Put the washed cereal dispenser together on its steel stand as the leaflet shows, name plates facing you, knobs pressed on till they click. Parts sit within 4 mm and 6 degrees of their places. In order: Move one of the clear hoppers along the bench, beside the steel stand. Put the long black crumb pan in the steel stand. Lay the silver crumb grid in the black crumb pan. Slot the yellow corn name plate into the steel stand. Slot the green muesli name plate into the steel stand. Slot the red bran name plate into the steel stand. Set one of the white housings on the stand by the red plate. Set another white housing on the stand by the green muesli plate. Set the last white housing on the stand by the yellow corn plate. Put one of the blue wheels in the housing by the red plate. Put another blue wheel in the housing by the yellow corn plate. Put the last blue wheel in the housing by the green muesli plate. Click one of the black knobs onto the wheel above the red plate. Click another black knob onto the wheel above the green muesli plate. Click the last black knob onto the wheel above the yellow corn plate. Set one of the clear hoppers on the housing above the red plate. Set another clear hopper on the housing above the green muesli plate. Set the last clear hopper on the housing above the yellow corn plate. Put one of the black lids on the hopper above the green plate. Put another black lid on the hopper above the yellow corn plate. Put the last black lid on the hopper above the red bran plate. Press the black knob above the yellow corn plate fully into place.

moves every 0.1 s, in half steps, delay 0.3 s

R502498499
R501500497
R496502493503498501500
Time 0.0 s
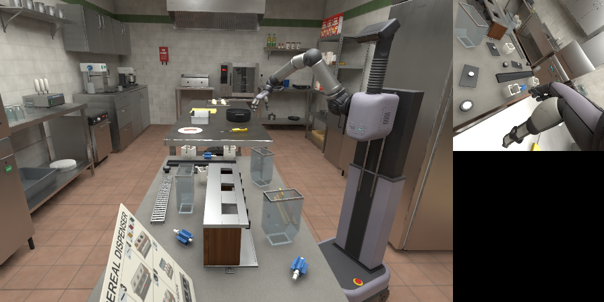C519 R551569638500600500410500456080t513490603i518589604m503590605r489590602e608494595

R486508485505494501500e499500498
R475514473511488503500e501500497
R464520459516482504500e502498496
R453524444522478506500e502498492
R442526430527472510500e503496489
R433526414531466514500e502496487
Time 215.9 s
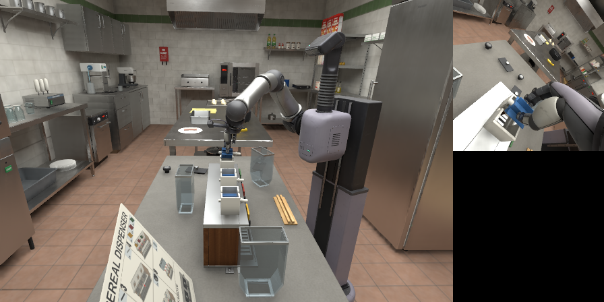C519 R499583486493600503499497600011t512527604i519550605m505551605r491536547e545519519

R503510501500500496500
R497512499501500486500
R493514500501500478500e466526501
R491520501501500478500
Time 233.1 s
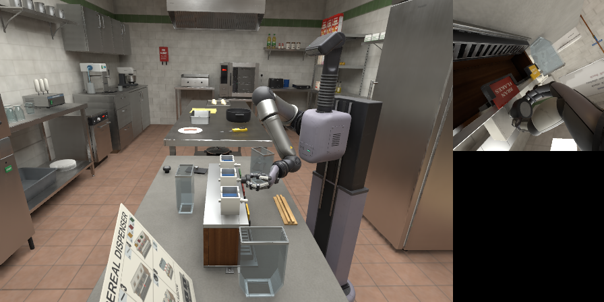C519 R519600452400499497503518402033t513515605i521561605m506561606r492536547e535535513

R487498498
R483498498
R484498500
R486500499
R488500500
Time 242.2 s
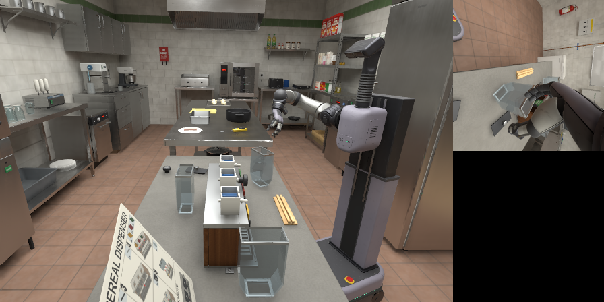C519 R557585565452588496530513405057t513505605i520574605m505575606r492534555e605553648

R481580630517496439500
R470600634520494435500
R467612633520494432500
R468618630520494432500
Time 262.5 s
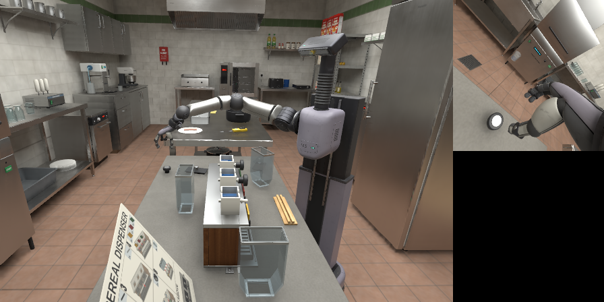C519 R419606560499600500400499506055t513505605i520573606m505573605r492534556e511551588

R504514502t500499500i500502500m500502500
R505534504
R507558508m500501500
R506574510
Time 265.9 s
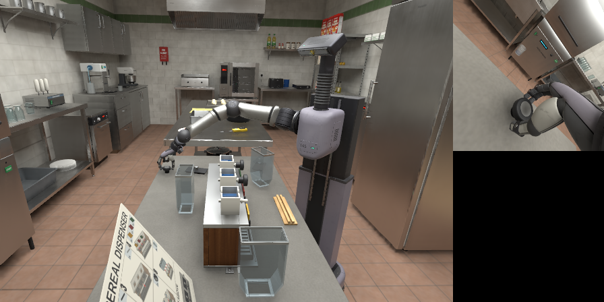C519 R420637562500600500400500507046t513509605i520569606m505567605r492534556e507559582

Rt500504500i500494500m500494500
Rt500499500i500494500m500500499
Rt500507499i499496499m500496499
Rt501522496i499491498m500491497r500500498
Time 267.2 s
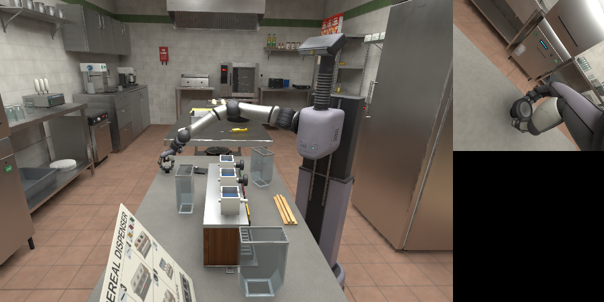C519 R420637562500600500400500507034t513514605i520561605m506561606r492534551e507559582

R502476499
R503450498503496501500e511488523
R503418498511486498500t501526493r500501499
R504392495521474497500
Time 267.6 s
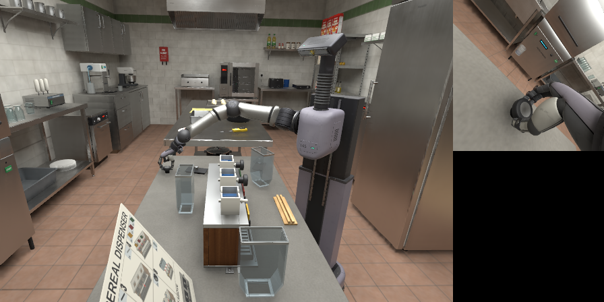C519 R420636562500600500400500507034t513514605i520561605m505561605r492534549e507559582

R504366495533462497500
R503346494542452496500
R505334492546446499500t501528492i499486496r499501499
R506328494549444501500t502531490i499484496m500484494e514450501
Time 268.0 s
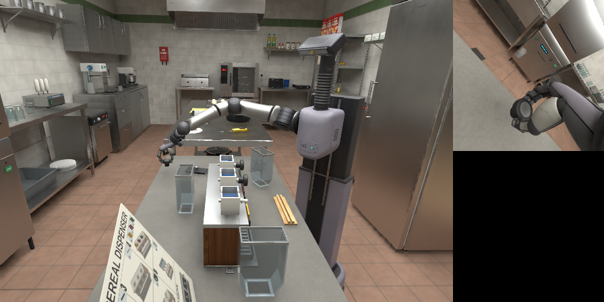C519 R420624562500600507400501499034t513514605i520561605m505561605r492535548e509556585

R509326492548444507500t502534488i498482495m500482493r500501499e515452503
R512328488547444509500t503535487e520452502
R522340475545448513500e521450504
R537356460544450516500e526452508
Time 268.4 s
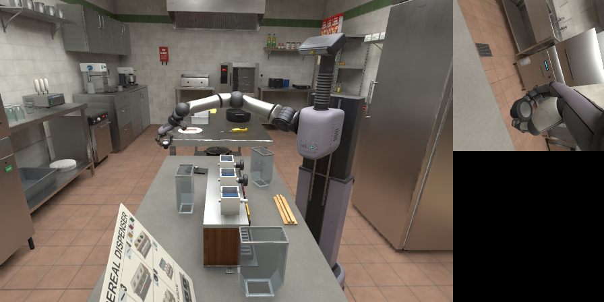C519 R420599561495595530404505471034t513515605i521561605m505561605r491536547e511548587

R559384430542450520500e529458518
R580412407540448521500e527470521
R597446385540446525500e518494527
R608472372540444528500e504524526
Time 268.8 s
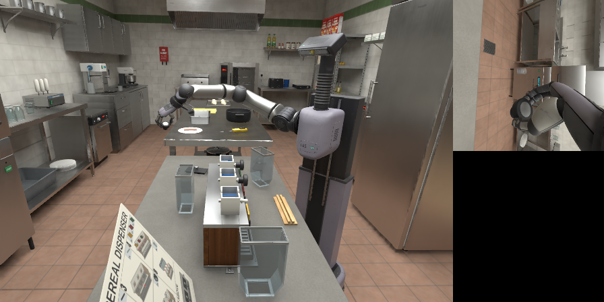C519 R422577559480586547415508449033t513515604i520561605m505561605r492536547e515541588

R614490366537444531500e491544519
R614498366532444535500e483546507
R614502366530446538500e484530496
R614502366526444540500
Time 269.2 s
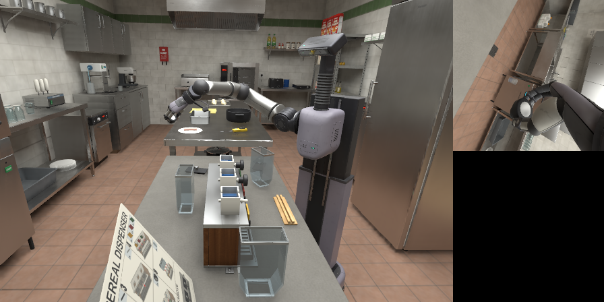C519 R436565541451568555434513426033t513515604i520561605m505561605r492536547e518538591

R615504365524444541500
R614506366522444541500
R608506369517444541500
R598508370515446542500
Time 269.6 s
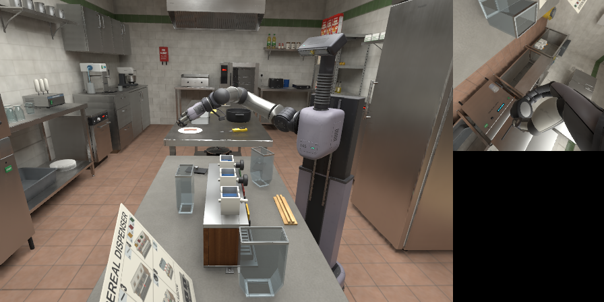C519 R453564519424546546456515412033t513515604i520561605m505561605r492536547e516543591

R591506367511448542500
R586506366508448542500
R584506371503454537500
R585506385502462531500
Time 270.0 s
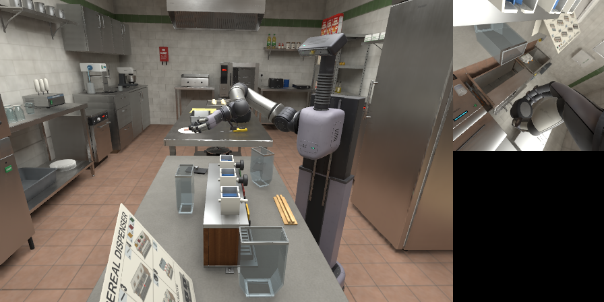C519 R468564498406523524480517404033t513515604i520561605m505561605r492536547e515537584

R596508399501474521500
R605512406
R610520398m499481492
R609532385e527490340
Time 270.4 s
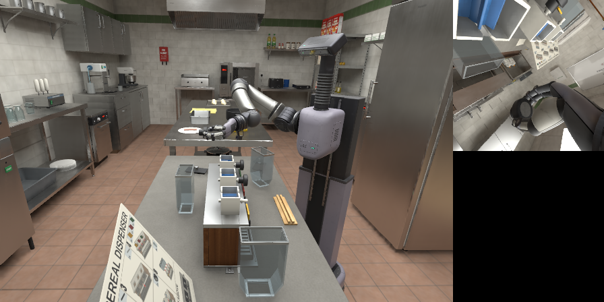C519 R481565478400503501500517402033t513515604i520561605m505561605r492536547e514531570

R603548376e532510330
R601562373e539530331
R599576377e547546335
R597584380e567548342
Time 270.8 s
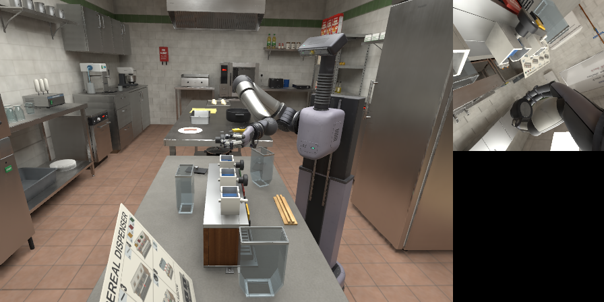C519 R498568461400500497503517402033t513515604i520561605m505561605r492536547e516526549

R596590383e584552351
R594592384e604550362
R594592384e607566374
R590588389e595588393
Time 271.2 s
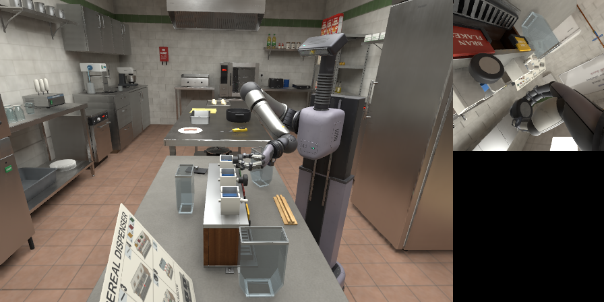C519 R512580442400500497503518402033t513515604i520561605m505561605r492536547e523532523

R574572410e571586423
R553552436e546572452
R525530464e527542475
R503514482
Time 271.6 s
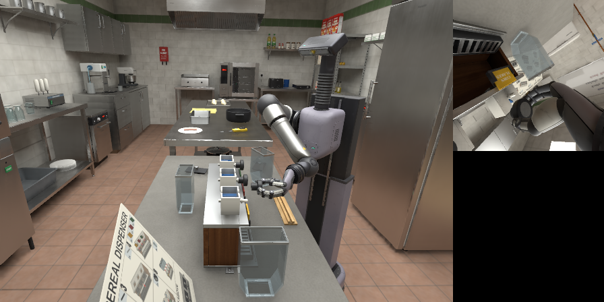C519 R527594423400500497503517402033t513515604i520561605m505561605r492536547e539542502

R479506492
R462502495
R461500497
R472498500
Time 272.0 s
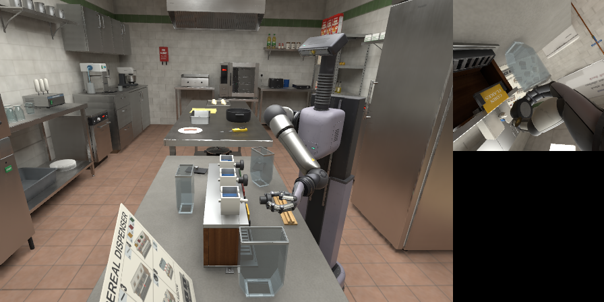C519 R531600417400500497503517402033t513515604i520561605m505561605r492536547e546551495

R487498501
hold
R498498501
hold
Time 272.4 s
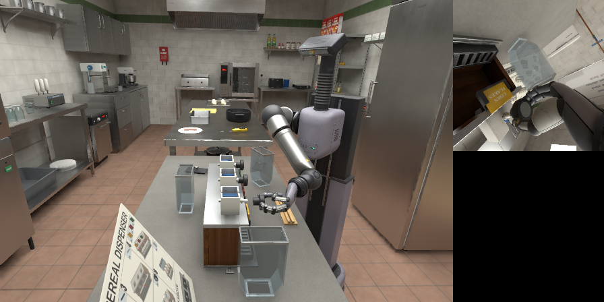C519 R526600416400500497503517402033t513515604i520561605m505561605r492536547e544551496

hold
hold
hold
hold
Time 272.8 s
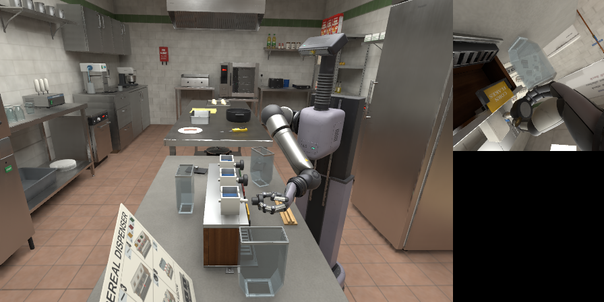C519 R525600416400500497503517402033t513515604i520561605m505561605r492536547e543551496

hold
R502498503
hold
hold
Rt502535488
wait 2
R492498502
R485498502499498503500
R478498502
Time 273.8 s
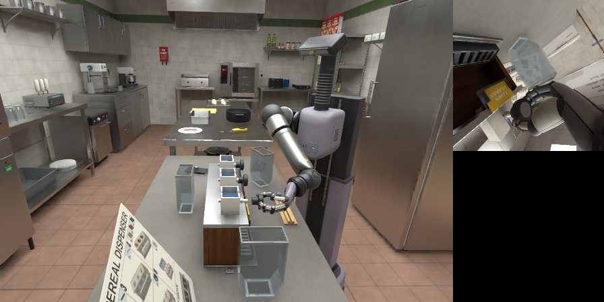C519 R525600417400500497503517402033t513515605i520561605m505561605r492536547e543551497

R479498501
R479498501
R481498500
R487498501
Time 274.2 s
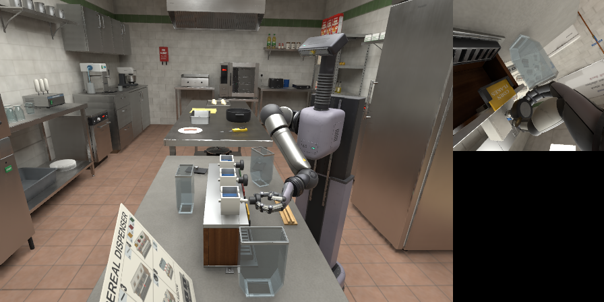C519 R523600417400499496504517402033t513515605i520561605m505561605r492536547e542551497

hold
hold
hold
R494498501
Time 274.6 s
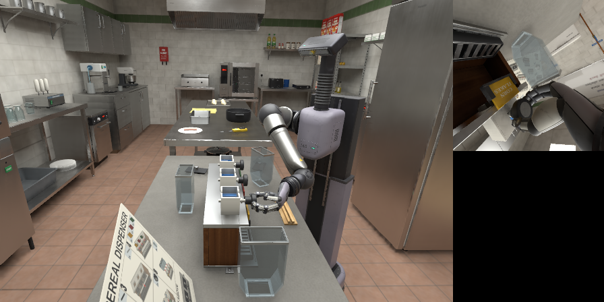C519 R520600417400499496504517402033t513515605i520561605m505561605r492536547e541550498

R488498500
R484498500
R484498500
R487500501
R488500500
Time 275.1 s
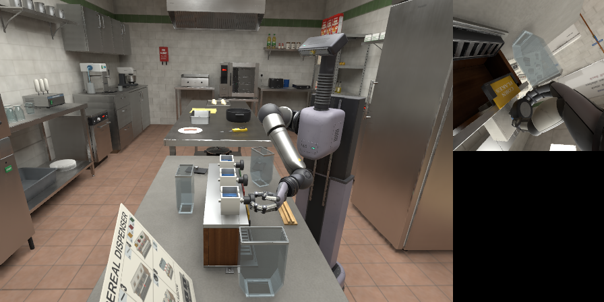C519 R518600417400499496504517402033t513515605i520561605m505561605r492536547e541550498

hold
hold
R498500501
R506500503e497502502
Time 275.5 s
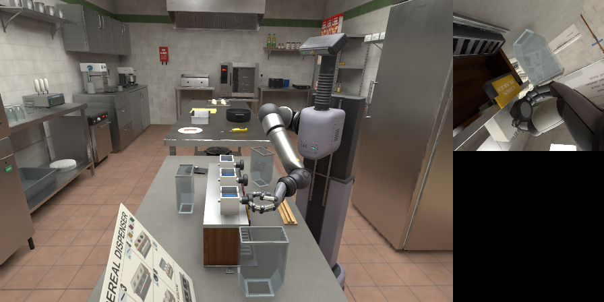C519 R517600416400499495504517402033t513515605i520561605m505561605r492536547e540550498

R513500502
R518500503
R517498502
hold
hold
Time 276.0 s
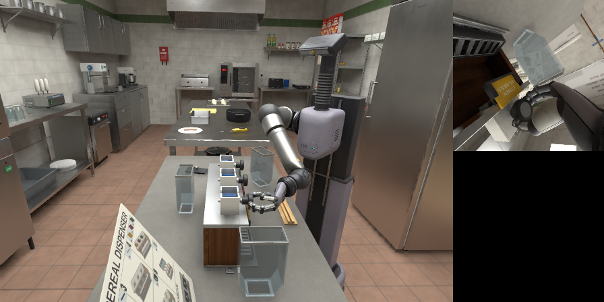C519 R517600417400499496504517402033t512515605i520561605m505561605r492536547e540551498

hold
R498498501
R491498501
R489498502
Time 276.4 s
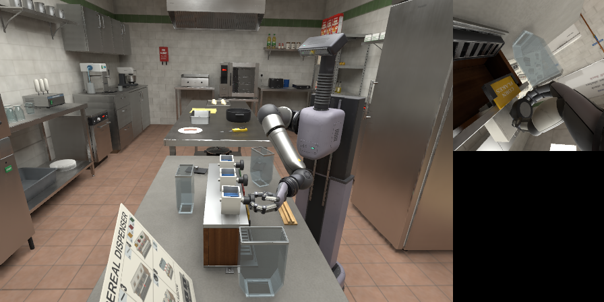C519 R519600417400499496504517402033t513515605i520561605m505561605r492536547e540551498

hold
R496498500
hold
hold
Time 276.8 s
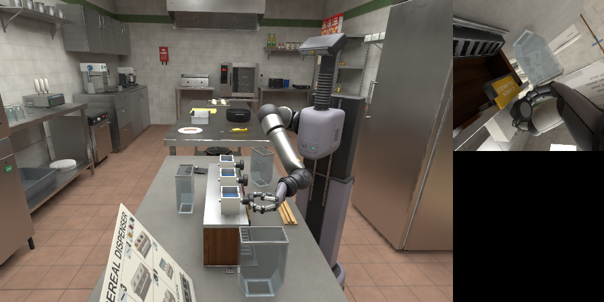C519 R518600417400499496504517402033t512515605i520561605m505561605r492536547e540551498

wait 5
Rt500519496i499491498m500490497
Rt501500500i500499500m500499500
R498498501t500499500i500502500m500501500
Rt500498500i500503500m500503500
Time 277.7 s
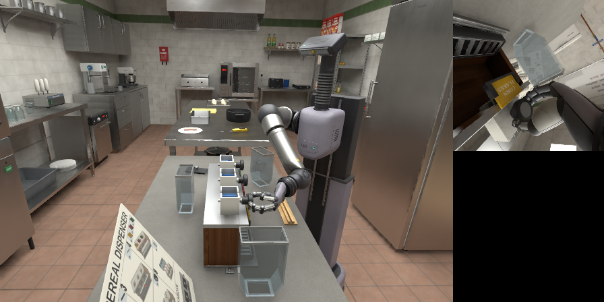C519 R517600417400499496504517402033t512515605i520561605m505561605r492536547e540551498

Rt500498500i500504500m500504500
Rt500493499i500508500m500508500r500499502
Rt500492500i500510500m500510500r500499504
Rt500494500i500506500m500507500r500499505
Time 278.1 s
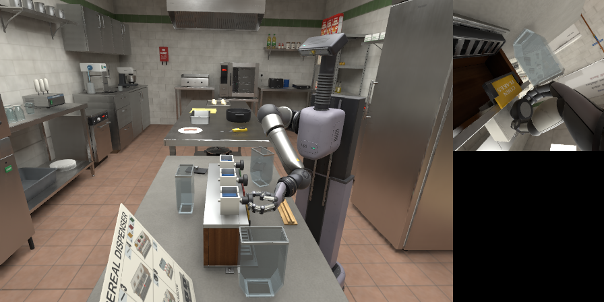C519 R517600417400499496504517402039t513512605i520564605m505563605r492536547e540551498

Rt500498500r500499505
Rr500499504
Rt500501500m501500500r500499503
Rr500500502
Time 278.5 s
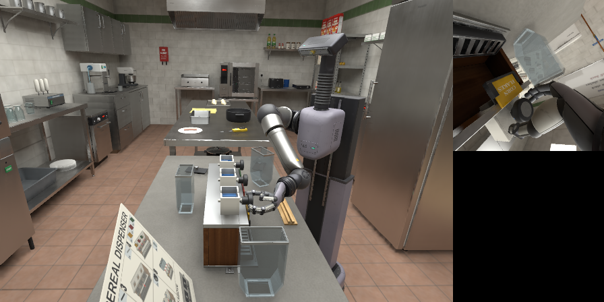C519 R517600417400499496504517402056t512504605i520573606m505573605r492535551e540551498

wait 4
R503498501
hold
hold
R517498502
R533498501
R546498503
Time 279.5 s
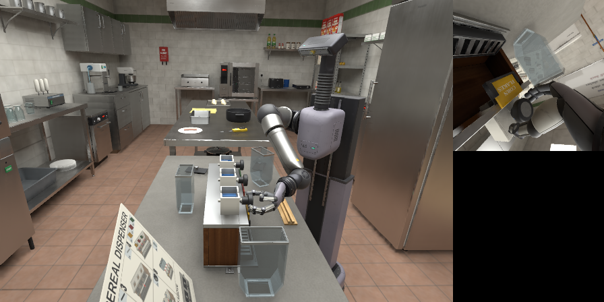C519 R517600417400499496504517402055t512505605i520573606m506573605r492534555e540551498

R546498503
R534500503
hold
hold
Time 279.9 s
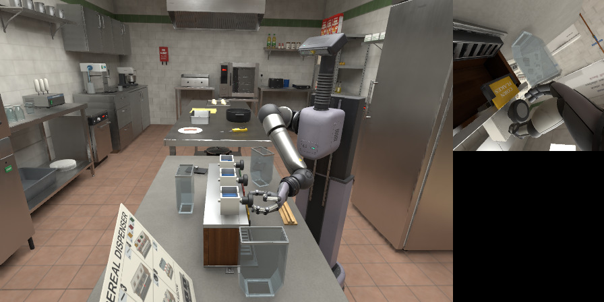C519 R521600417400499496504517402055t512505605i520573606m506573605r492534555e541551498

hold
hold
R502474499501510490500t500496500i500505500m500505500
R501448497499522479500t500490500i500511500m500511500e500484504
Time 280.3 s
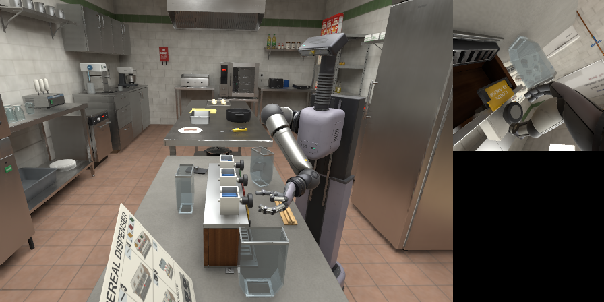C519 R525600417400499496504517402055t512505605i520573606m506573605r492534555e543550497

R496416500498538464500e503476505
R485398506494550455500e504474507
R463398524490558448500e494472513
R438408544485564444500e479476519
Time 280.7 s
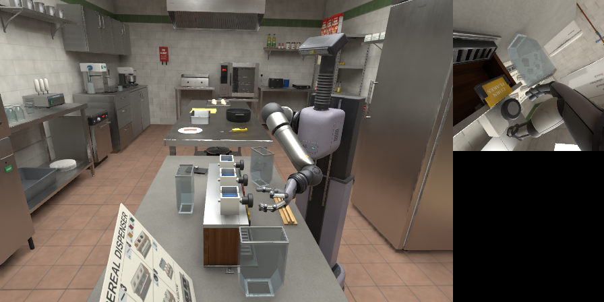C519 R525596417400505502499517401069t512499605i520581606m506581606r492534555e543549497

R412432563479568440500
R394454576473570442500
R386472586466570443500
R383482590462572448500e431496552
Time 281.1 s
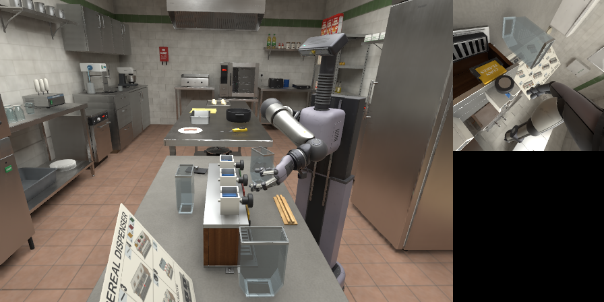C519 R519582421411532531473516405076t512495604i520584606m506584605r492534555e542545499

R383488592455572452500e424500561
R381494593451572457500e423506566
R382498595447572462500e421508575
R383502597445572465500e423510585
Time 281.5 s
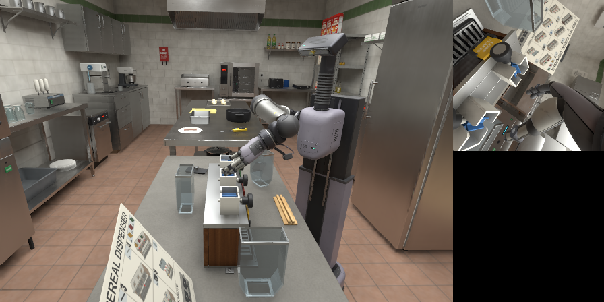C519 R502578435442564551443513419076t512495604i520584606m506584605r492534555e533543505

R384508599442572472500e424514596
R386514598438572478500e430516602
R390520597438570485500e436522608
R397522593439568492500e445526607
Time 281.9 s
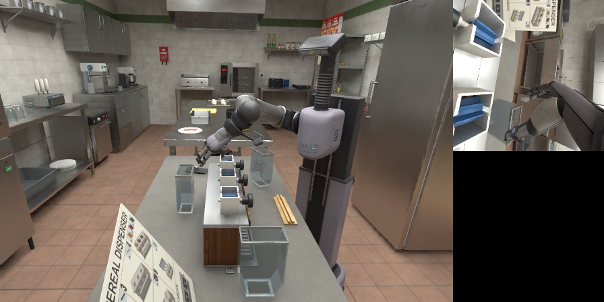C519 R484579450478587545418508444076t512495604i520584606m506584605r492534555e521544517

R412522580447558497500
R431520564456548500500
R455522543470532501500
R476524526482520501500
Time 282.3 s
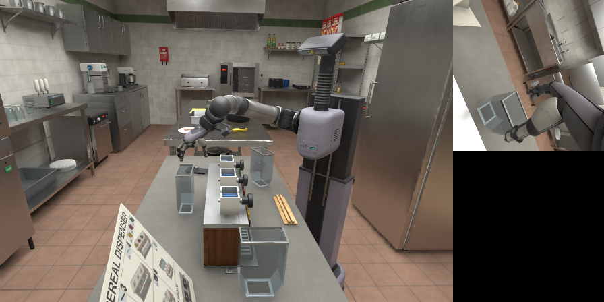C519 R467583464499598518403503477076t512495604i520584606m506584605r492534555e510547533

R491534512491510501500
R499542505
R501538502
R502528499
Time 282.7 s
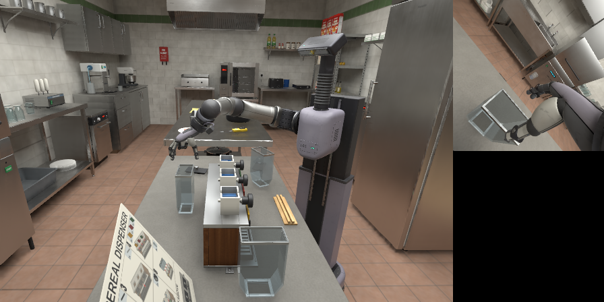C519 R459586470500600501400500495076t512495604i520584606m506584605r492534555e506550543

hold
hold
hold
R503498501
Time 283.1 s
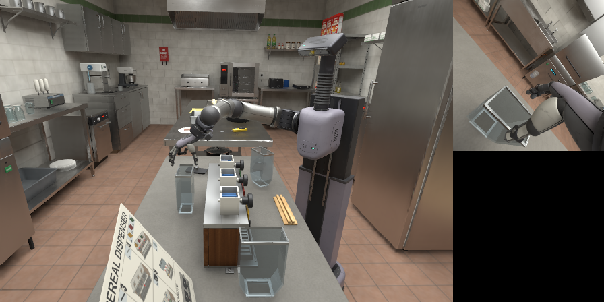C519 R459592470500600500400500496076t512495604i520584606m506584605r492534555e506552544

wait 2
R505514501
R507530500e496518505
R505544501e494526506
R505546501
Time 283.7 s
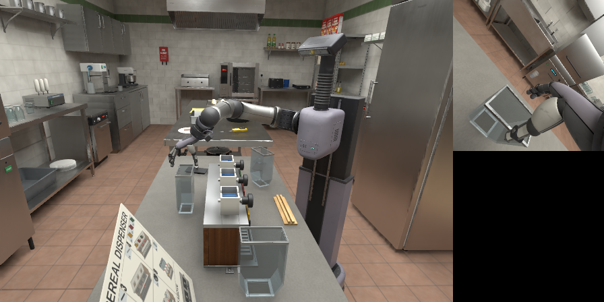C519 R459593470500600500400500496076t512495604i520584606m506584605r492534555e505553544

R503540501
R503530501
R503516501
hold
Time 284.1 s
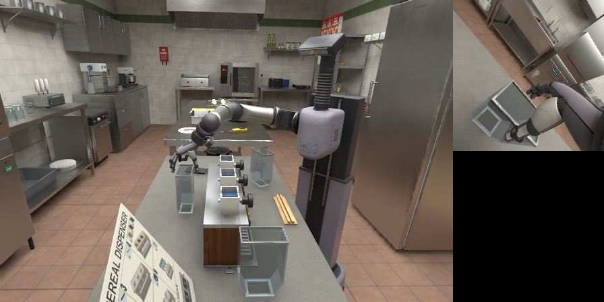C519 R460599471500600500400500496076t512495604i520584606m506584605r492534555e505556545

hold
hold
hold
Rt500505500i500496500m500496500
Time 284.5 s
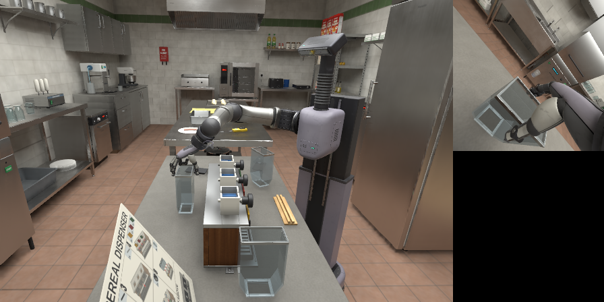C519 R460602471500600500400500496076t512495604i520584606m506584605r492534555e504557545

hold
Rt500504500i500496500m500495500
Rt500504500i500496500m500495500
Rt500504500i500496500m500495500
Rt500504500i500496500m500495500
Rt500504500i500496500m500495500
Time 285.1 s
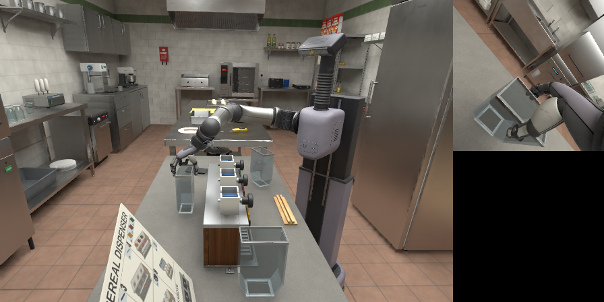C519 R460602471500600500400500496066t513500605i520579606m506579605r492534555e504557545

Rt500504500i500496500m500495500
Rt500504500i500496500m499500500
Rt500499500i500501500m500499500
Rt501513500i499495500m500493499r500500499
Rt502527496i499488499m500486497r500500497
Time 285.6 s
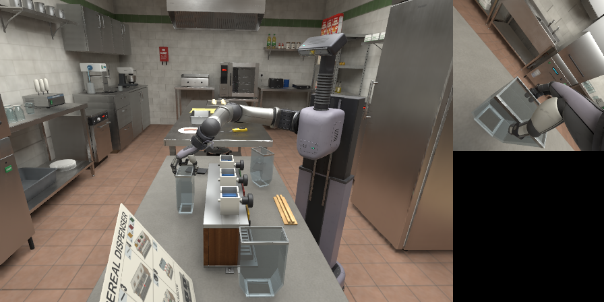C519 R460602471500600500400500496056t513505605i520574606m505573606r492534555e504557545

Rt503537492i499482498m499482496
Rt502535492m499482496r500500498
Rt502536491i499481498m500480496r500500498
Rr500500498
Rm500480495r500500498
hold
Rm499480495r500500498
